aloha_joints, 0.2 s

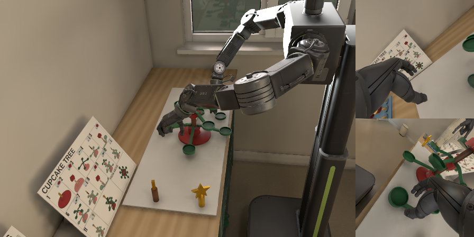R joints 64 52 -110 92 112 -25 -66, 421 -184 61, -1 -1 -100, 16 99 -1, 39, tips 13 12 105, 20 65 106, 5 64 106, -8 34 55, -18 33 50. L joints 100 62 -124 111 47 -48 74, 532 283 244, -1 0 -100, -100 -5 1, 58, tips 13 -4 104, 20 -75 106, 5 -74 105, -8 -33 56, -18 -33 50. Torso joints 912. Base. Camera 249 1221 991, 22 -79 -57, -97 -21 -8
[1.753, 1.081, -2.160, 1.937, 0.812, -0.830, 1.292, 0.72, 0.013, -0.004, 0.104, 0.020, -0.075, 0.106, 0.005, -0.074, 0.105, -0.008, -0.033, 0.056, -0.018, -0.033, 0.050, 1.119, 0.902, -1.927, 1.603, 1.958, -0.438, -1.146, 0.49, 0.013, 0.012, 0.105, 0.020, 0.065, 0.106, 0.005, 0.064, 0.106, -0.008, 0.034, 0.055, -0.018, 0.033, 0.050, 0.912, 0.000, 0.000, 0.000]

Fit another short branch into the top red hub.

[1.635, 1.014, -2.130, 1.785, 0.735, -0.971, 1.633, 0.72, 0.013, -0.004, 0.104, 0.020, -0.075, 0.106, 0.005, -0.074, 0.105, -0.008, -0.033, 0.056, -0.018, -0.033, 0.050, 1.256, 0.911, -2.117, 1.657, 1.759, -0.208, -0.668, 0.39, 0.013, 0.017, 0.104, 0.020, 0.062, 0.105, 0.005, 0.062, 0.105, -0.008, 0.034, 0.055, -0.018, 0.033, 0.050, 0.912, 0.000, 0.000, 0.000]
